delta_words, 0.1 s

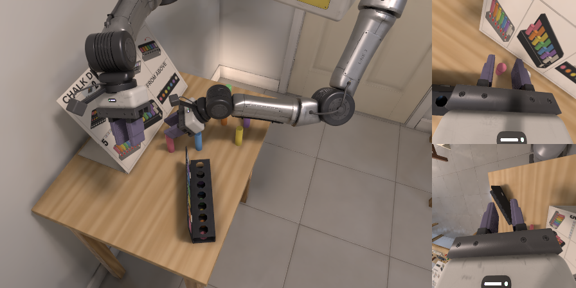R -180 536 417, 10 85 -52, -91 28 29, 26. L -135 753 621, -83 56 -7, -8 0 100, 34. Base. Camera 867, 0 80 60, 100 0 0

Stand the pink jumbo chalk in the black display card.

R right 0 L away 1 tipaway 0 B500500500
